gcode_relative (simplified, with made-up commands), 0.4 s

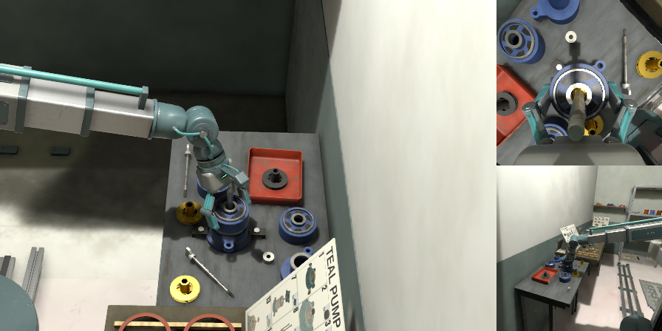R 759 -7 38, 30 -30 -91, -71 -70 -1, 86. Base. Camera 745 -977 1252, 3 68 -73, 100 0 4

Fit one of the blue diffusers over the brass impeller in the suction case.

G91 G1 X-1.0 Y0.1 Z-12.3 A0.0 B0.0 C0.0 S76.7
